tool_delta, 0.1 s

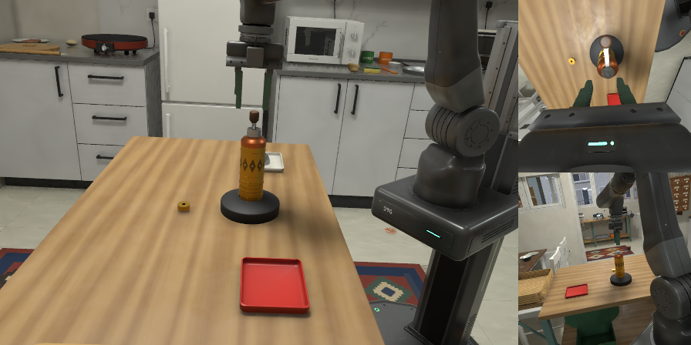R -3 201 837, -1 100 -6, 100 1 1, 44. Camera 452, 2 39 92, 100 -6 0

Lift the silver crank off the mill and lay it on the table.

R501508513499499504500
